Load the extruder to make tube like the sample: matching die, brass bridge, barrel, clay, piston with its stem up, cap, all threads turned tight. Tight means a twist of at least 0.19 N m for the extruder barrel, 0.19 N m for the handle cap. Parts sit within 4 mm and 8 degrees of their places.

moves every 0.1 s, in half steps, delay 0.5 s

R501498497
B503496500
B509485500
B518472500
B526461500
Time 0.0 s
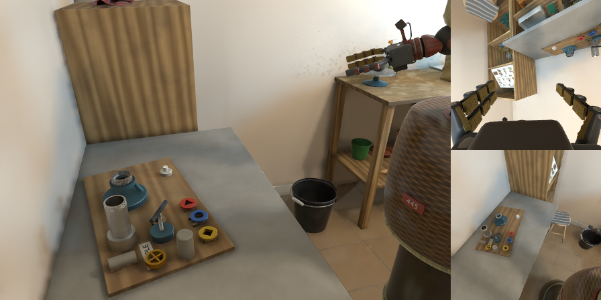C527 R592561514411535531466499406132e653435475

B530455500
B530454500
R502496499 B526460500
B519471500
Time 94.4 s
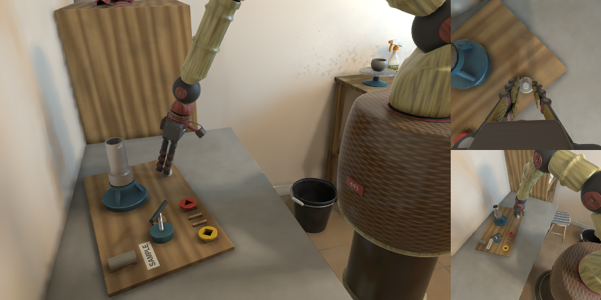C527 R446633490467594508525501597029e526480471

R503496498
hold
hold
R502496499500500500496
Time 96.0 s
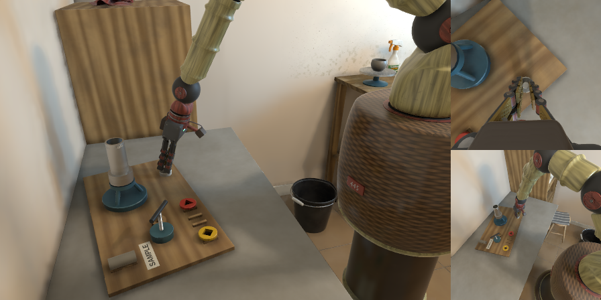C527 R446631490467594508525501597015e527478471

R477390463499490498500
R469396451500490500500
R464402442500490500500
R457412435500492500500
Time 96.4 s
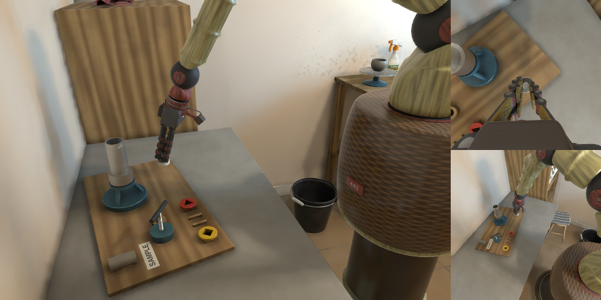C527 R445619489466594507522501598015e531470469

R453420430500492500500
R450438425500490500500
R450452425498492501500
R457474432498492501500
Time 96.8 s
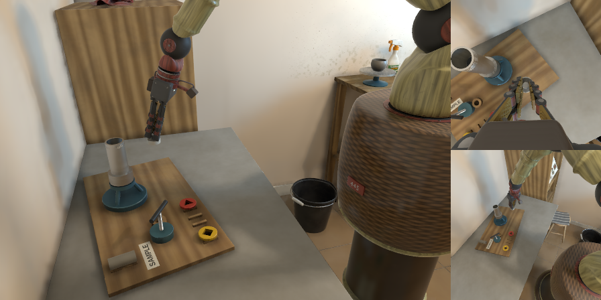C527 R441597482466594505516501599015e537457464

R466490446
R479506463501496502500
R489512479
R498510489498498501500
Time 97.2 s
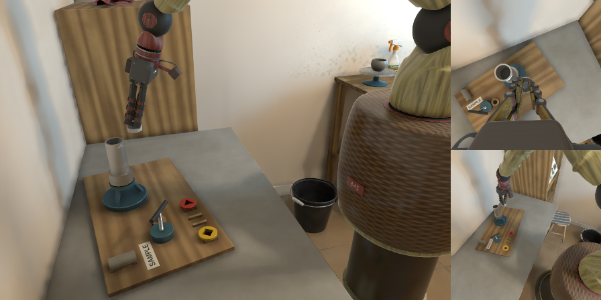C527 R431581467466594503509500600015e538452456

R502506496
hold
hold
hold
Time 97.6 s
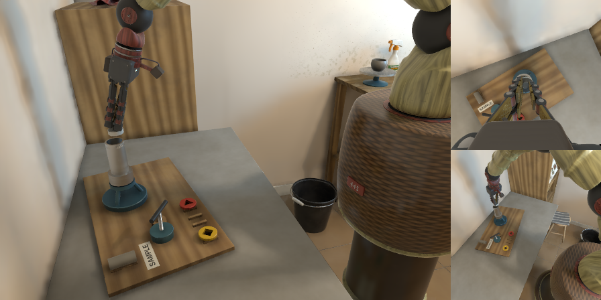C527 R423579456466594501505500600015e534455451

R502502496
R501508497
R501512497
R502512499501500502500
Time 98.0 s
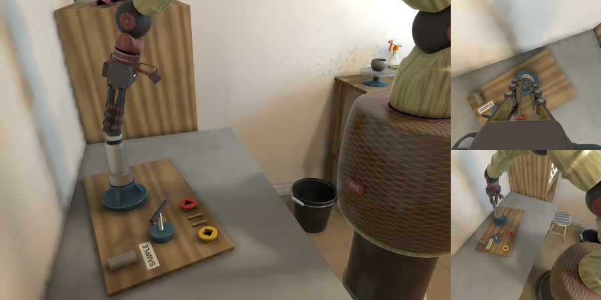C527 R422582455466594500504501600015e533457451

R503512498
R504512500
hold
R504500500
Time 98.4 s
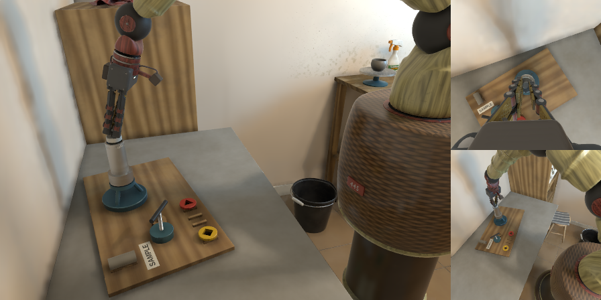C527 R422584455466594500505501600015e532458451

R503496498
hold
R503496498500500500510
R503496498500500500509
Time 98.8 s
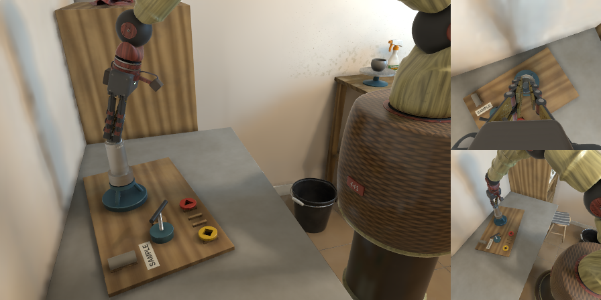C527 R422586455466594501505501600015e532459451

hold
hold
hold
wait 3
R505492497500496500500
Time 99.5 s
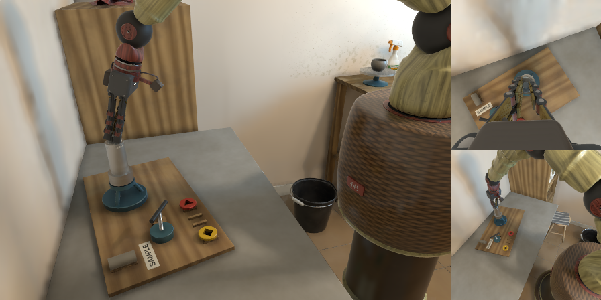C527 R422587454466594501505501600017e532459451

R507486493502492499540
R513478487504486500540
R519474478507480500540
R529474467508472502540
R535480461509468504540
R537492458509464504540
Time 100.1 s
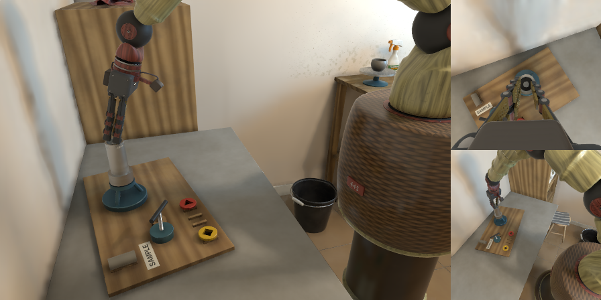C527 R422586454466594500503501600024e532459451

R538500455512462504539
R538506452513462506500
R537508453513464509500
R538510455513464509500
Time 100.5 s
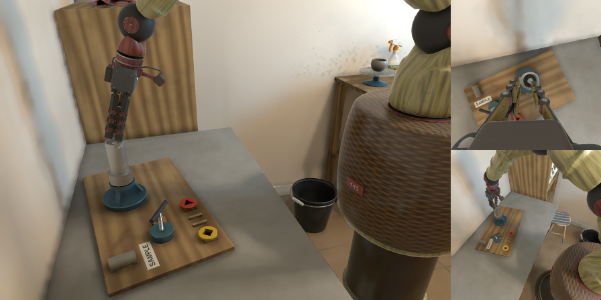C527 R425582450465594500490496599028e535455449

R539514457513464509500
R536516456515464505500
R536520456514466500500
R533518458516466495500
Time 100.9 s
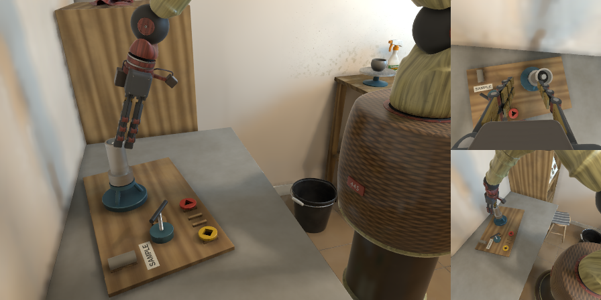C527 R433583441462593499465487593061e540450445

R535522461514466489500
R532524465514466484500
R531526466513468483500
R529526467512468481500
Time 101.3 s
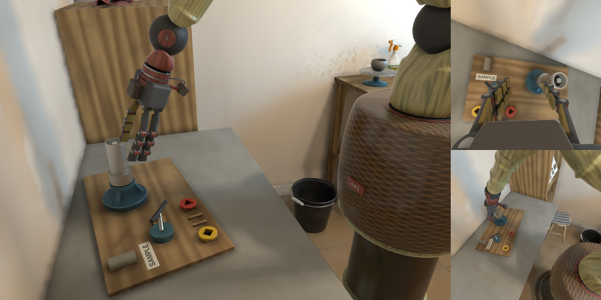C527 R441587431458591498441475577074e543448439

R528530470511468479500
R524530475508468479500
R524534478507468477500
R519536481505470478500
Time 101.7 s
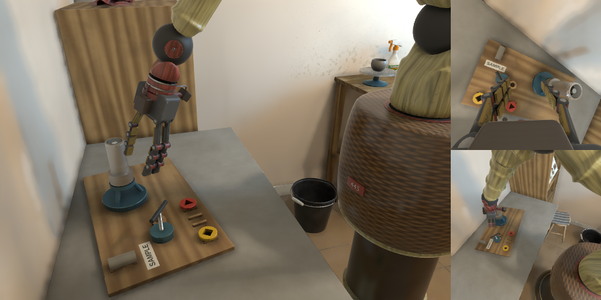C527 R446591424464593498425473560074e543450436

R516538485503472479500
R512536490501476483500
R510532494500480486500
R506522498501486490500
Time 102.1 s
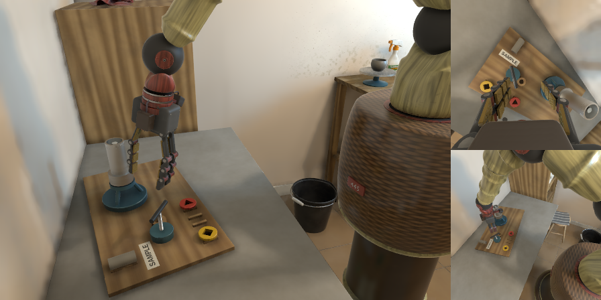C527 R452598418478598499410480539074e538454432

R504512500500492493500
R500504500
R503500501
hold
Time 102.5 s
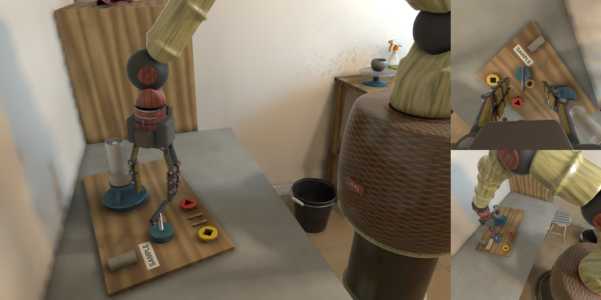C527 R455606414493600499402493519074e532462430

hold
hold
hold
R501498502
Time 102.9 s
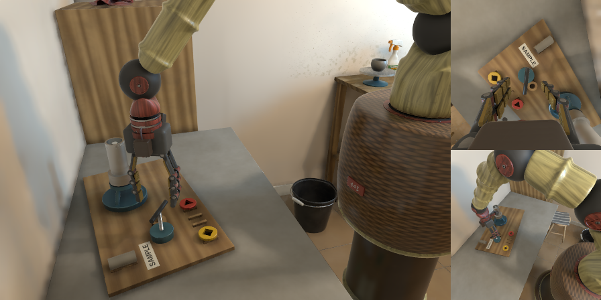C527 R455610414499600499401499512074e529466429

hold
R501496502
R501496502
hold
hold
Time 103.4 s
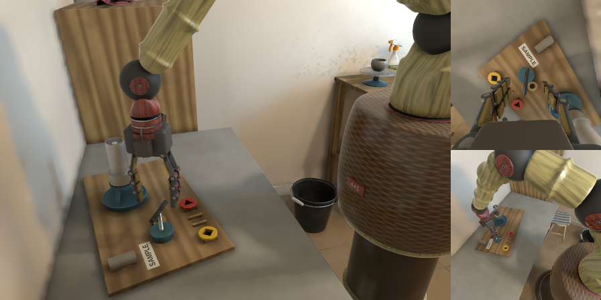C527 R455610414499600499401499512074e529466429

R503526501
R502558503
R504584502
R500582500
R503568501
R503548501
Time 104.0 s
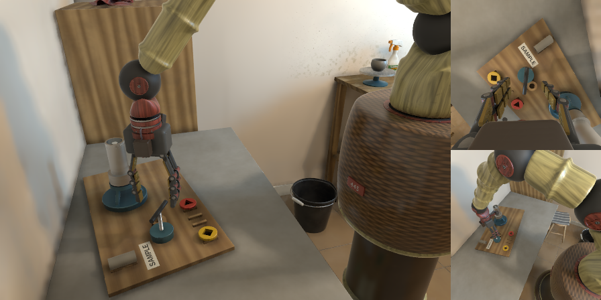C527 R455610414499600499401499512074e529466430

R503530501
R504518500
R504508500
hold
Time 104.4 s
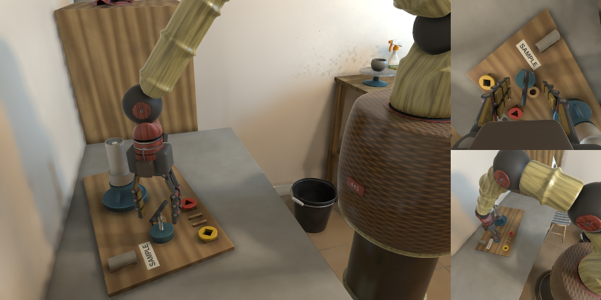C527 R455625414499600499401499512074e524477429

hold
R501496502501500502474
hold
hold
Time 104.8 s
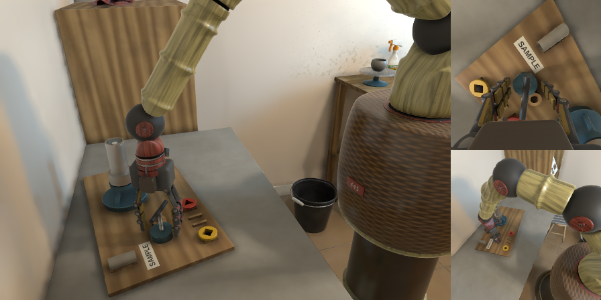C527 R455633415499600499401499512074e522483428

hold
hold
hold
hold
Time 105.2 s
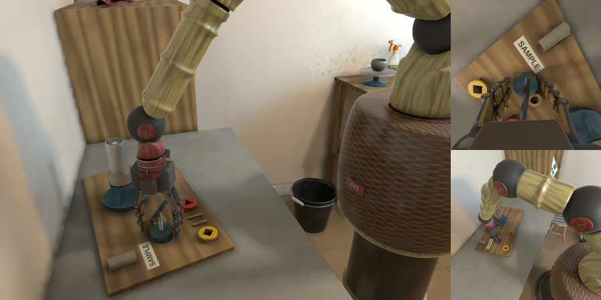C527 R455634415498600500401498512074e522483428

hold
hold
hold
hold
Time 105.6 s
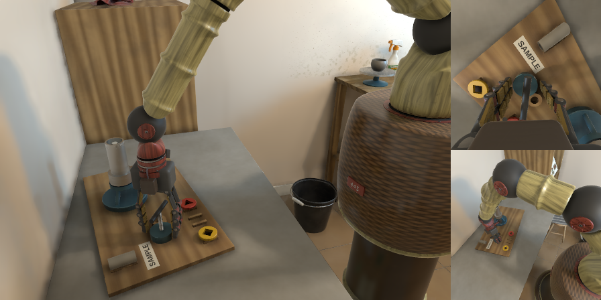C527 R455634415498600500401498512060e522483428

hold
R502486499
R501474502500498500500
R499448503500494500500
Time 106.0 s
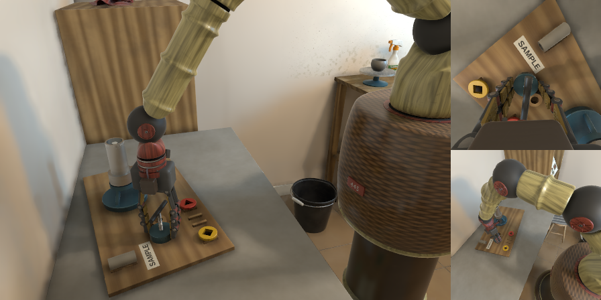C527 R455634415498600500401498512059e522483428

R498428508500490500500
R491402513498486501500
R488394519499484498500
R478390528500482500500
R471396537502480499500
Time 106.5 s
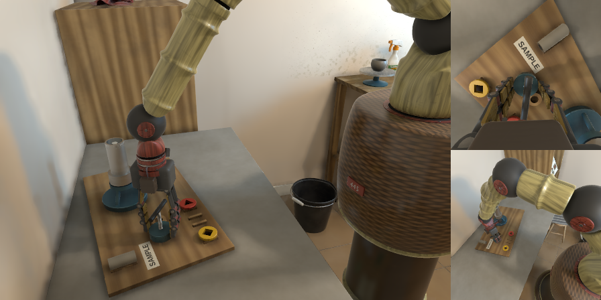C527 R455631415498600500401498511058e523480429

R463400547500480500500
R458408553500480500500
R450416560500480500500
R446422565502480499500
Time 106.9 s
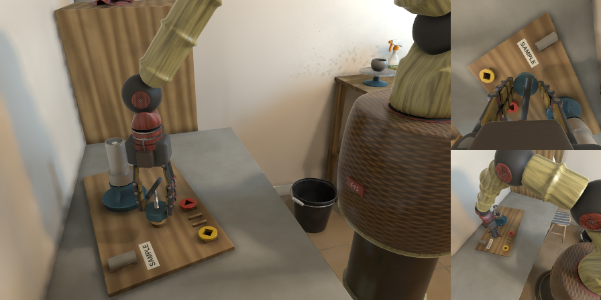C527 R453615417498600499400498503058e527470431

R443432571500480500500
R440442573500480500500
R440458573501480502500
R441470571501482502500
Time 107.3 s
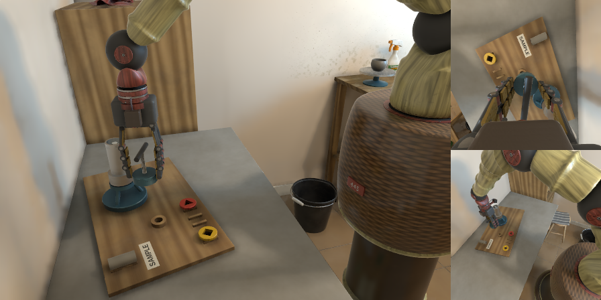C527 R446595426498600499401498489058e530462437

R452488559501484502500
R463502547501488502500
R478512528501492502500
R488514515501496502500
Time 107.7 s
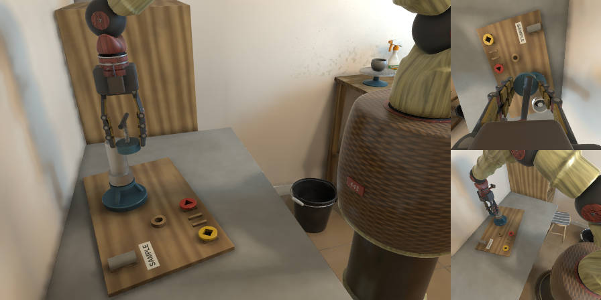C527 R434582440499600499403499474058e528463444

R498510504501498502500
R503506501501496502500
R504500500501484502500
R503496498500466500500
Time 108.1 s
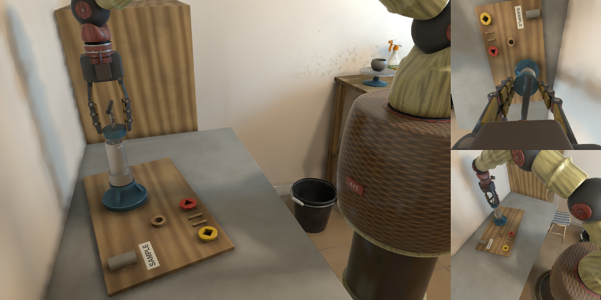C527 R422580453499600499407499463058e522472451

R503494498500444500500
R503494498500430500500
R503494498498422501500
R503494498498422501500
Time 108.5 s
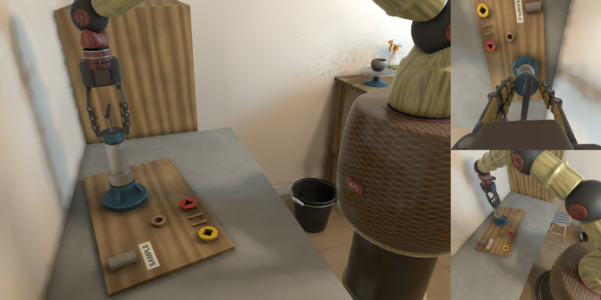C527 R420583455499600500408499461058e520475452

R504494500501436502500
R504494500501454502500
R504494500500474500500
R503494498500490500500
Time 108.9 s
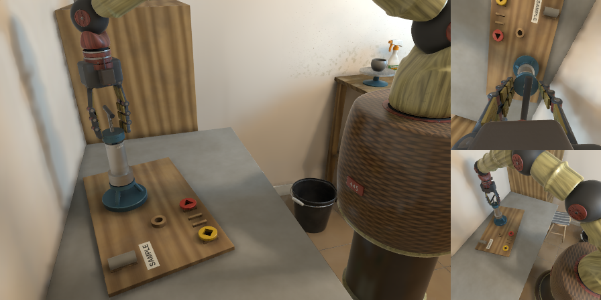C527 R420583455499600500428499431058e520475452

hold
hold
R504494500
hold
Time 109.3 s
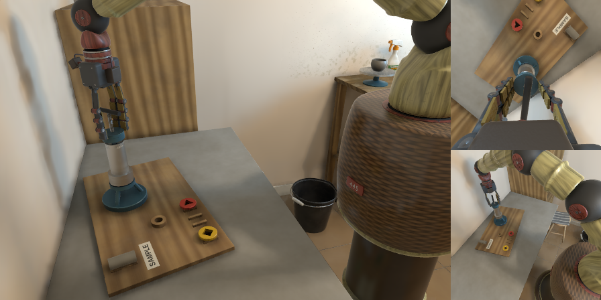C527 R420583455498600499466499406058e520475452

R506494498
hold
hold
hold
R505498497
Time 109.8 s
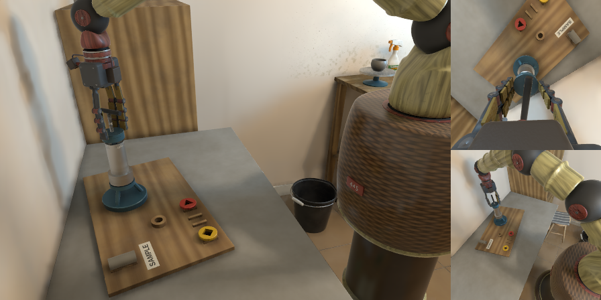C527 R420583455498600499470499405058e520475452

R507502496
R507506496
R505508497
R505510497
R504508500500502500500
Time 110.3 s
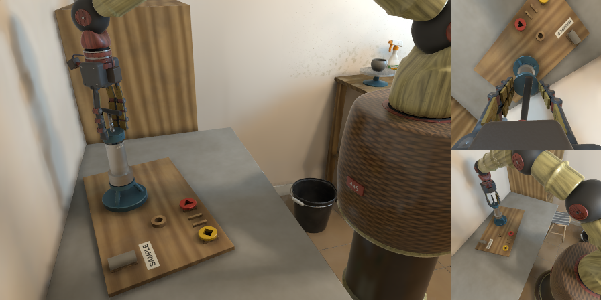C527 R420583455498600499470499405058e520475452

R504502500500522500500
R506498498500548500500
R506500498500580500500
R506500498500602500500
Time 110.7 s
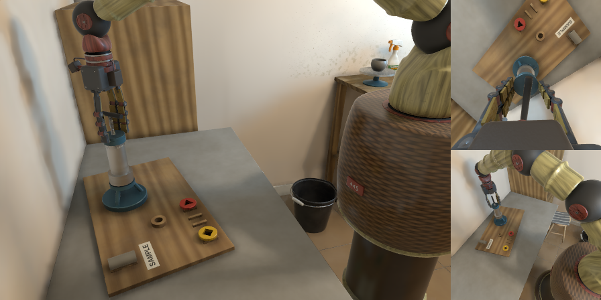C527 R421586454498600499470499405058e520476451

R506500498500614500500
R506500498499616498500
R506500498497616499500
R506500498498618501500
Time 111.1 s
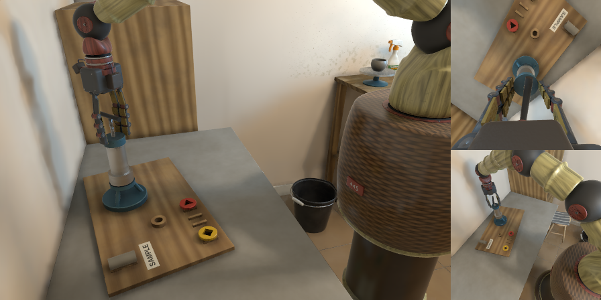C527 R421587454498600499449499414058e520476451

R506500498500618500500
R506500498500616500500
R506500498500616500500
R506500498499618498500
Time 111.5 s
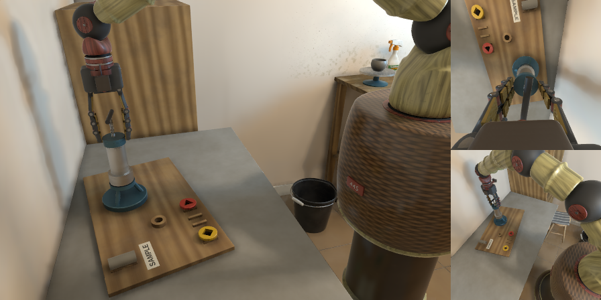C527 R421587454498600499401498487058e520476451

R506500498497618499500
R506500498498616501500
R506500498497616499500
R506500498497618499500
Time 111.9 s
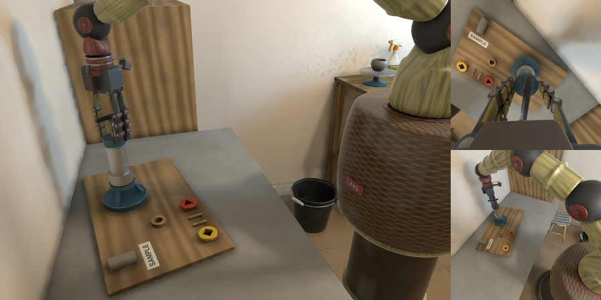C527 R421587454498600500423499564058e520477451

R506500498497618499500
R506500498497616499500
R506500498497616499500
R506500498498618501500
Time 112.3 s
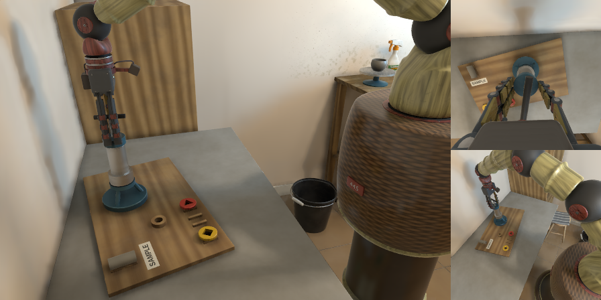C527 R421587454498600500485500599058e520477451

R506500498498618501500
R506500498498616501500
R506500498498616501500
R506500498498618501500
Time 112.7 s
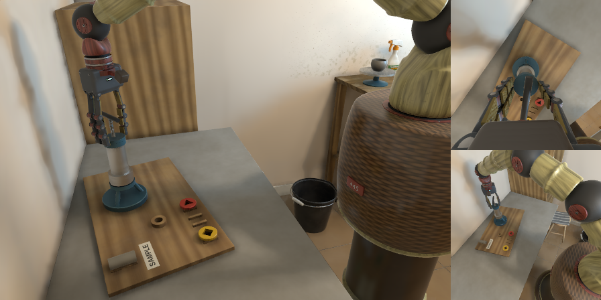C527 R421587454499600500563501578058e520477451

R506500498498618501500
R506500498500616500500
R506500498500616500500
R506500498500614500500
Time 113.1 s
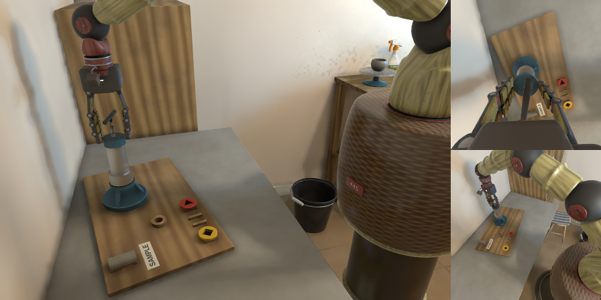C527 R421587454499600500600501506058e520477451

R506500498500594500500
R506500498500568500500
R506498498500538500500
hold
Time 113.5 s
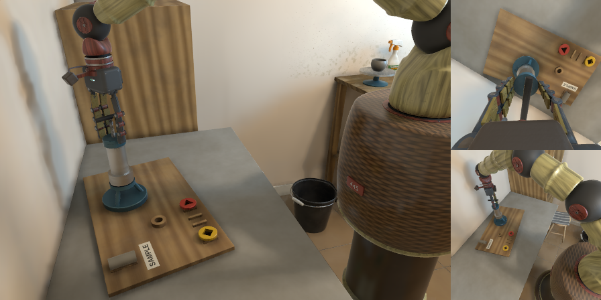C527 R421587455499600499572500430058e520477452

hold
hold
R506500498500500500529
hold
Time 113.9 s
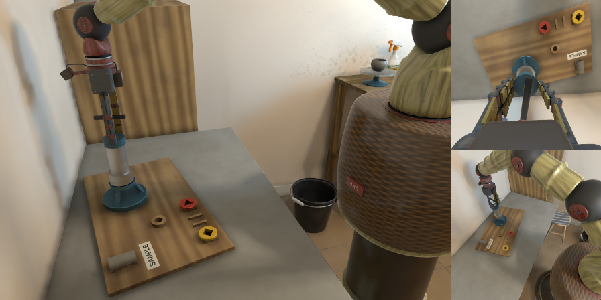C527 R421587454498600499519500402058e520477452

hold
hold
hold
hold
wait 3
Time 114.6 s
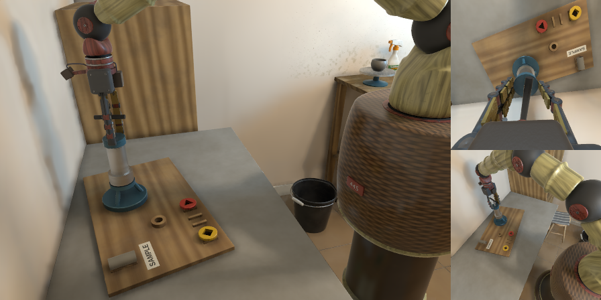C527 R421587454498600499516500401058e520477452

hold
R503496498500488500500
R503496498500464500500
R503496498500436500500
